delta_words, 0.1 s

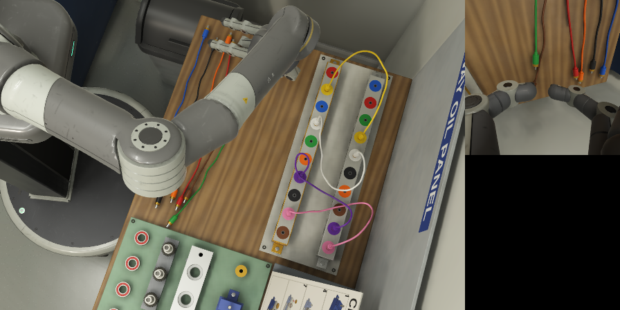R 77 1327 536, -15 97 18, -85 -22 47, 15, tips 0 -20 158, 30 125 157, 0 18 160, -30 125 157. Base. Camera 1408, 0 97 23, 100 0 0

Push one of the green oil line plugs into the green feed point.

R left 2 down 8 near 4 tipaway 0 close 1t500500500i500499500m500501500r500500500 B500500500
